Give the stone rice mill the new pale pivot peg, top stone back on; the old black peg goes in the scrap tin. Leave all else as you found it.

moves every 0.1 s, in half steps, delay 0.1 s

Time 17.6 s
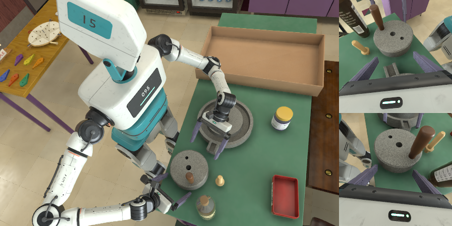C558 R461768314544574550575500434128e361692273 L495756351455574450425500566128e512731454

L552438567495494503460
L554448575493490506460
L555454579492488508461
L556456581489488507500
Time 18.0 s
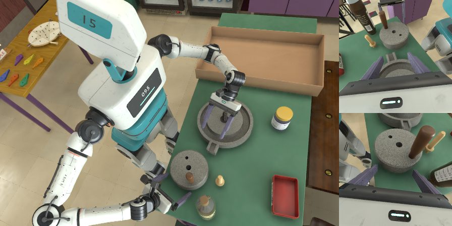C558 R461768314544574550575500434128e361692273 L507743367457571444421500562088e515723469

L556460581489488507500e476466583
L556466583489488507500e470466576
L558476582492486508500
L552500573492488508500
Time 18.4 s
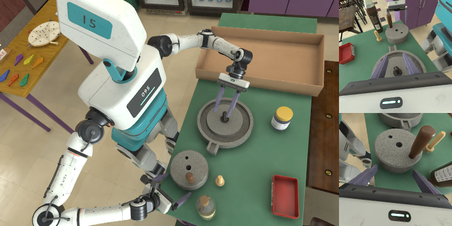C558 R461768314544574550575500434128e361692273 L519735386459563434416501554054e509716488

L543522563491490506500
L530526544495492503500
L517522525499496502500
L509514512
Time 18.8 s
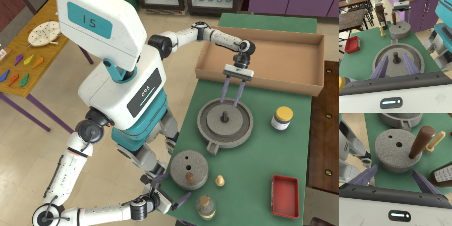C558 R461768314544574550575500434128e361692273 L528738398462558428412500547054e502711499

L503510505500498500500
hold
L500500502500500500500
hold
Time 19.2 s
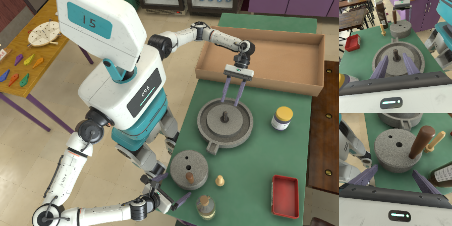C558 R461768314544574550575500434128e361692273 L528740399462558428411500546054e500711500

L500500500
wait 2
L492514485500500500490
L482530471
L475540459
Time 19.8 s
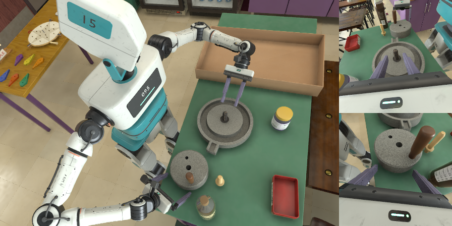C558 R461768314544574550575500434128e361692273 L528741398462558428411500546054e500712499

L473544451
L479536458
L485524473
L492510485
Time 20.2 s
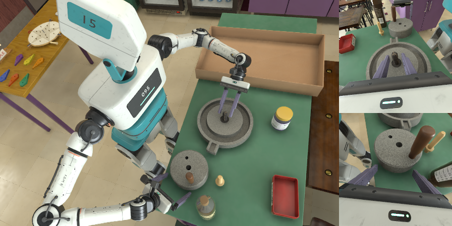C558 R461768314544574550575500434128e361692273 L522750388462558428412500547044e500718495

hold
L500500500
L500500502500500500460
L500500502500500500460
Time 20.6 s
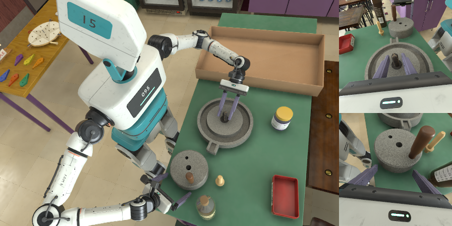C558 R461768314544574550575500434128e361692273 L521751387462558428411500547044e500720494

L500500500500500500460
hold
L500500500500500500472
hold
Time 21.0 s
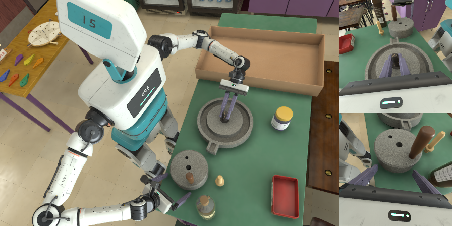C558 R461768314544574550575500434128e361692273 L522751387462558428411500546021e500720494

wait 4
L500486500
L500470500
L500452500
L501432498
L507412488496498499500
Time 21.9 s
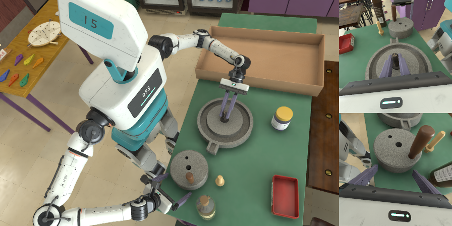C558 R462768314544575550575500434128e361692273 L521748387462559429412499547021e501718494

L515406471495494497500
L533442450502486493500
L549486419501480489500
L554504406500478485500e533530428
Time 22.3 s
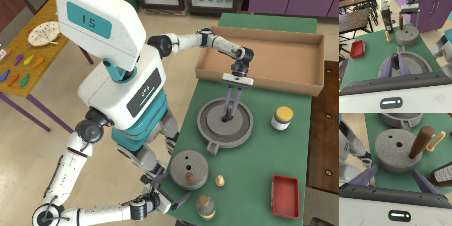C558 R461768314544574550575500434128e361691273 L527732378470560426408503540021e508715490

L554502406500478485500
L557500407500476485500
L557504409500476485500
L555508409500478485500
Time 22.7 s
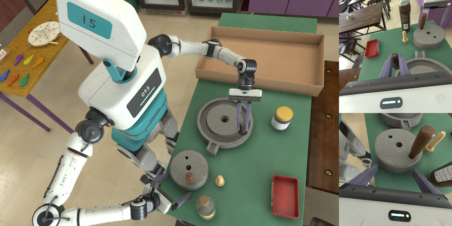C558 R461768314544575550575500434128e361692273 L539733357488563423404513525021e516720473

L555512409502478485500
L557516409502476485500
L556518411502476485500
L554522414500478485500
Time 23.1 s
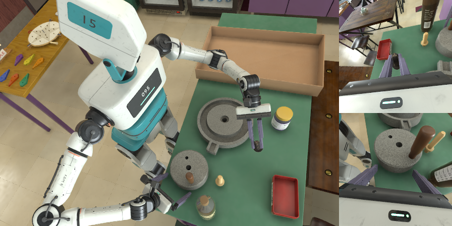C558 R461768314544575550575500434128e361692273 L551735336508564424403523509021e520721455

L554528414500478485500
L554530414503478487500
L553530416503478487500
L547528426501480487500
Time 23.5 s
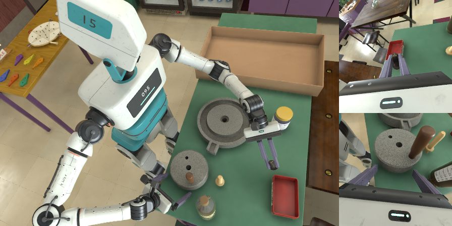C558 R461768314544575550575500434128e361692273 L563740317526564427405532494021e521721436

L538524441501484489500
L526518458502488491500
L516514475500492494500
L509510487
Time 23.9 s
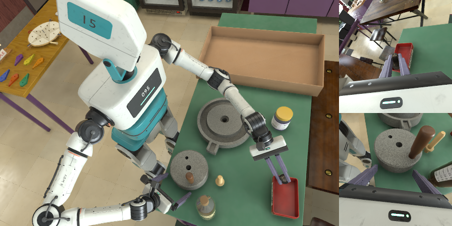C558 R461768314544575550575500434128e361692273 L570744305538562431409539485021e518718420

L507508494500498500500
hold
hold
L500500500502500500500
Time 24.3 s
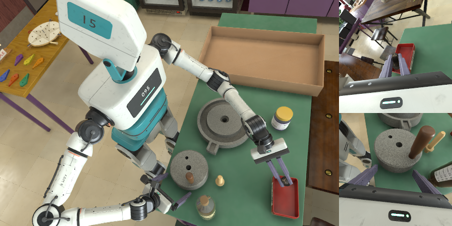C558 R461768314544574550575500434128e361692273 L572745304539562432409539483021e517718418

hold
hold
hold
L499520502500500500508
